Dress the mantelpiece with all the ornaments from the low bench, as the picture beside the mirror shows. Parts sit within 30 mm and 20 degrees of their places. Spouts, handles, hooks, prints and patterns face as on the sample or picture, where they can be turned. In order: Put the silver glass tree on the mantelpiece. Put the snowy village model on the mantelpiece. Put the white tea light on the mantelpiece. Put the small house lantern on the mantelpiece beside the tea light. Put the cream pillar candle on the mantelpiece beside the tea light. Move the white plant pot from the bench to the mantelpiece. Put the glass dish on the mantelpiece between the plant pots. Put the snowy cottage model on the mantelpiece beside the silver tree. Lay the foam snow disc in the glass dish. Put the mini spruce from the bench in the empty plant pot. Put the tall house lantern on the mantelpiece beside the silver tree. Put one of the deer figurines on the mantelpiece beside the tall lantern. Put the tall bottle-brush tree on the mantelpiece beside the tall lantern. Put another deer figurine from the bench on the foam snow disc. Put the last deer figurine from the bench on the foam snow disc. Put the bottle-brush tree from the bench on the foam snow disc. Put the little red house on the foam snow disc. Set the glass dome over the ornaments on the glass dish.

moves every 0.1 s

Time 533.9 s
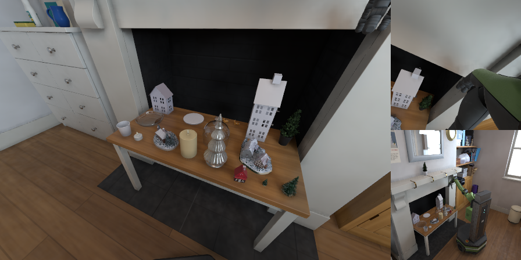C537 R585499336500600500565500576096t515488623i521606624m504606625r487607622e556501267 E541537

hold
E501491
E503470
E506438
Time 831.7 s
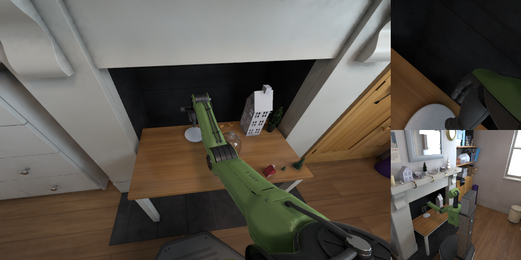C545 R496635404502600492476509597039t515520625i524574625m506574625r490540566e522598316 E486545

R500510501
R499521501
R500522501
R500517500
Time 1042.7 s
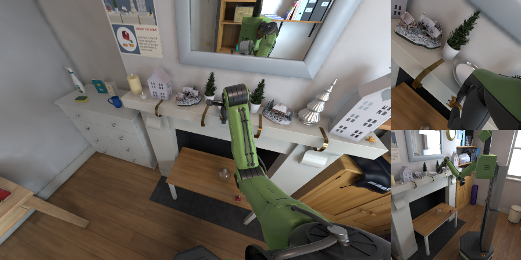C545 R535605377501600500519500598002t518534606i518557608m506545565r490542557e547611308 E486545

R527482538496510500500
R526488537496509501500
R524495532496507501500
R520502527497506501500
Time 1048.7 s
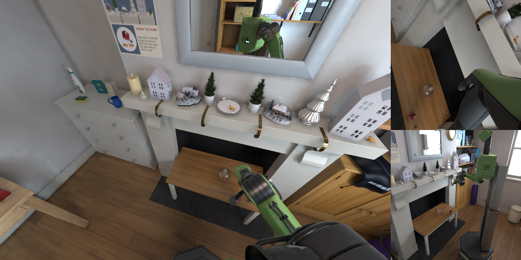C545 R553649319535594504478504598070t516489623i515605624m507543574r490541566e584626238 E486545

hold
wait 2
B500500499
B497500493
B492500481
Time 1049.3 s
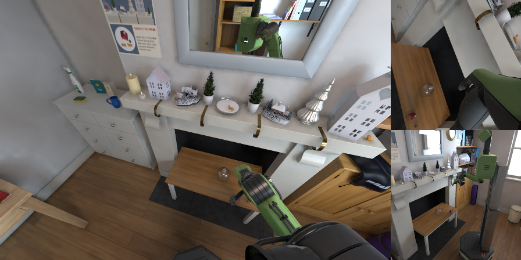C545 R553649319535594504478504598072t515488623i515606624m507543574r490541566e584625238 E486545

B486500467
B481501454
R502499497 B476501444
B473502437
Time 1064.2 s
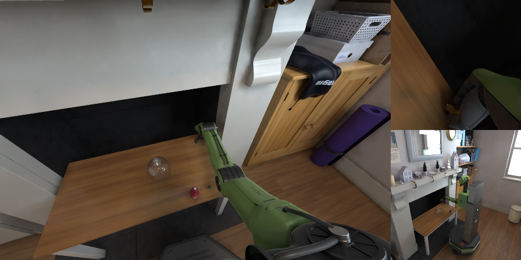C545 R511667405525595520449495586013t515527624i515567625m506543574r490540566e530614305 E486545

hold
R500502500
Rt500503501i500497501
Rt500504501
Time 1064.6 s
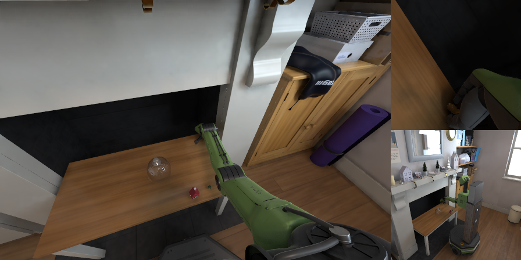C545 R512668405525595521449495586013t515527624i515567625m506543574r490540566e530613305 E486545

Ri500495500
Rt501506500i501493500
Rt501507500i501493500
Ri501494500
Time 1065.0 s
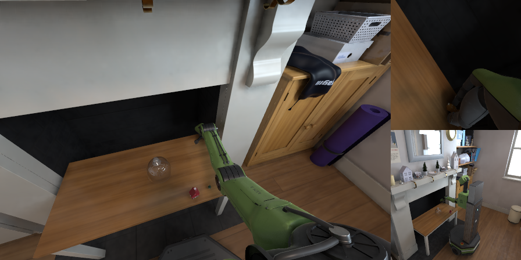C545 R512667405525595521449495586005t514531625i516560626m506543574r490540566e530613305 E486545

Rt501507499i501493499
Rt501504499i500497499
Rt502508498i501493498m500500498r500500499
Rt502510497i501492497m500500497r500500497
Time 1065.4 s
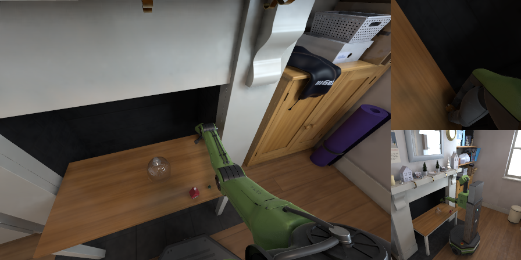C545 R512668405525595521449495586002t514533625i516557626m506543574r490540566e530613305 E486545

Ri502491497m500500497
Rm500500497r500500497
Rm500500497r500500497
Rm500500497
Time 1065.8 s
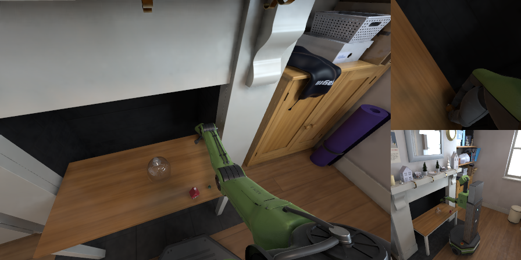C545 R512668405525595521449494586001t514534625i517557626m506543569r490540561e530613305 E486545

Rm500500497r500500497
R500501499
R500496499m500500497r500501498
R500490499t501508498i500493498m500501498
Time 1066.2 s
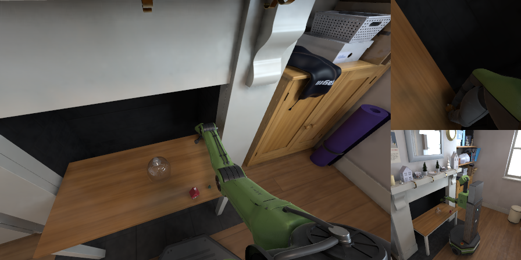C545 R512666405525595520449495586001t514534625i517557626m506543566r490541558e530614305 E486545

R500483500t501506498i500494498r500502500
R500480500m500500501r500501501
R502479495500501500500m500500502
R505478487r500500501
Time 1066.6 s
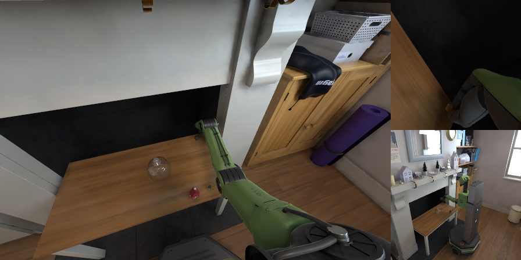C545 R512658403525595520450495586002t514534624i516557626m506544567r490542559e531615303 E486545

R508478479500502501500
R510477474501503501500
R512474471501503501500
R513471469500503500500t502508498i501493498
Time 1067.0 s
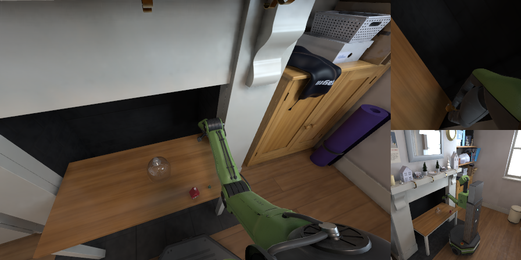C545 R517647391524595521453493588002t514534624i516557626m506544567r490542559e535622295 E486545

R514470467500504500500
R515469464501504501500t502509498i501492498m500500499r500500499
R517468463501505501500i501491497m500500498
R518467464500506500500r500500498
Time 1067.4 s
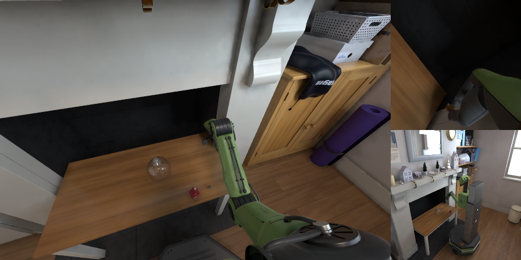C545 R523633375525595521459490591001t515534625i516557626m506544566r490542559e541628287 E486545

R518467466500506500500m500500498
R519468468500506500500r500501499
R517473474500506500500
R513480481500505500500
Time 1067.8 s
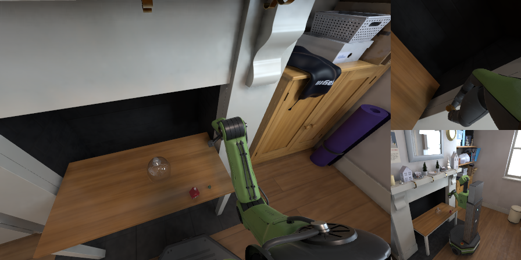C545 R531620363526594520467489594001t515534625i516556626m506544565r490543557e548628285 E486545

R508489490
Rt501508498i501493498
Rt501506498i501495498m500500501r500499501
Rm500500502r500499502
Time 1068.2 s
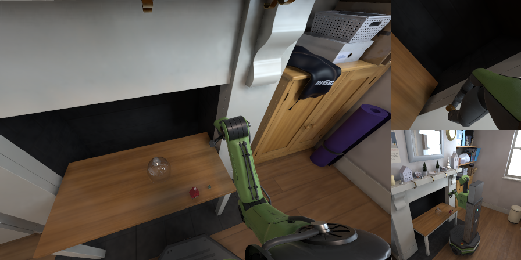C545 R532618361527594519469490594002t515534625i516557626m506544565r490542558e550628285 E486545

Ri501494498r500499502
R500500500500500500500m500500502
B500500498
B500500492
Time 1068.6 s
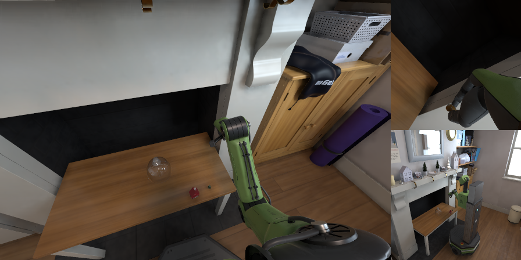C545 R532619361527594519469490594002t515534624i516557626m506544567r490542559e549628285 E486545

B500500483
B500500473
R501500500 B500500464
B500500456
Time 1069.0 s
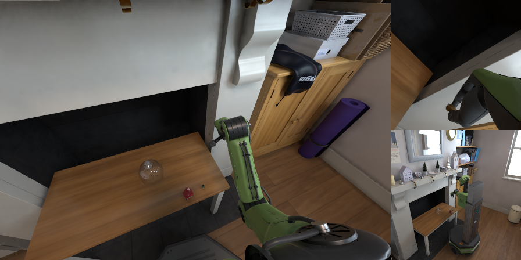C545 R532619361527594519469490595002t515534624i516557626m506544568r490542559e549628286 E486545

B500500450
B500500443
B500500437
B500500431
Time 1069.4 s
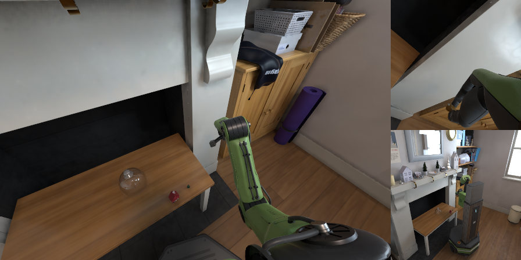C545 R532619361527594519469490595002t515534624i516557626m506544568r490542559e548628286 E486545

R501499500500501500500 B500500427
B500500424
B500500421
B500500420
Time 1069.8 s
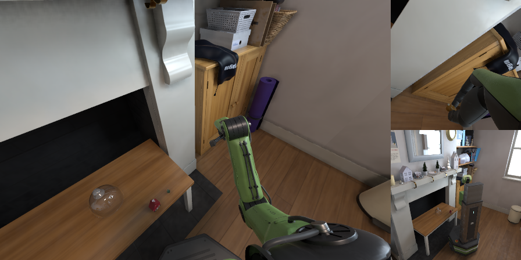C545 R533618361527594519470490595002t515534624i516557626m506544568r490542559e548628287 E486545

B500500419
B500500419
Rt500506499r500500501 B500500421
B500500424
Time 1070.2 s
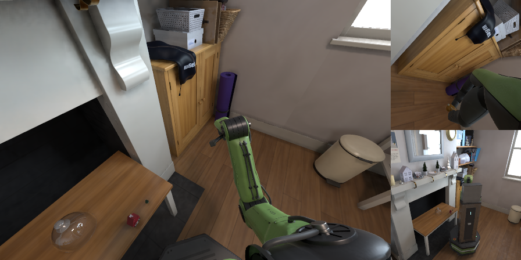C545 R532618361527594519470490595002t514534625i516557626m506544568r490542560e548628287 E486545

B500500427
B500500431
B500500437
B500500444
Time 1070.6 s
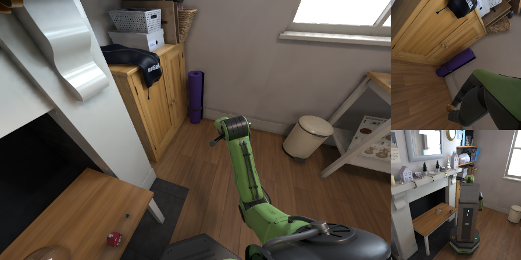C545 R532618361527594519470490595002t514534625i516557626m506544568r490542560e548628286 E486545

B500500451
R499500500 B500500458
B500500466
B500500474
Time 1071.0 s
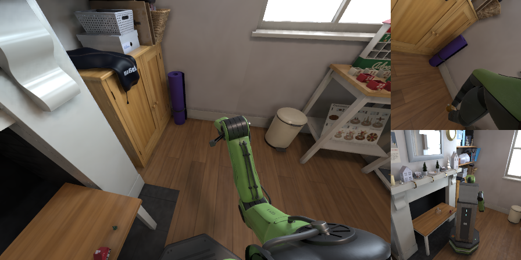C545 R532618361527595519470490595002t514534625i516557626m506544568r490542560e549628286 E486545

B500500483
R499500500500500500500 B500500492
B497500498
B491500500
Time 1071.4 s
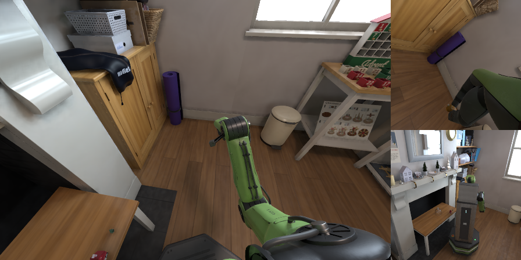C545 R532619361527595519469490595002t514534625i516557626m506544568r490542560e550628285 E486545

B483500501
B475500500
B468500500
B461500500
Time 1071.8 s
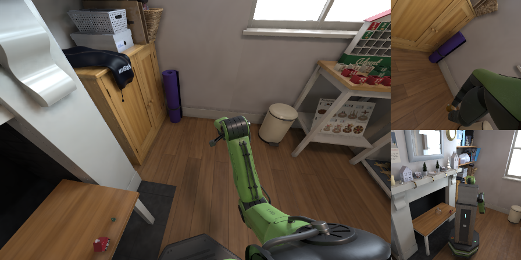C545 R532619361527595519469490595002t514534625i516557626m506544568r490542560e549628287 E486545

B454500500
B448500499
B443500499
B439500499
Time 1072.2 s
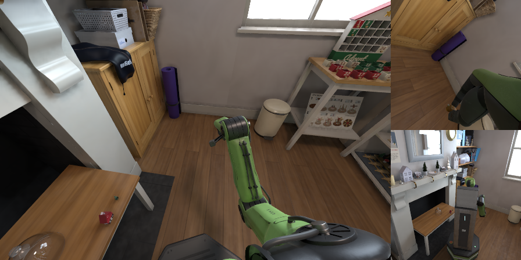C545 R532619361527595519469490595002t514534625i516557626m506544568r490542560e549628289 E486545

B435500499
B433500499
B431500500
B430500500
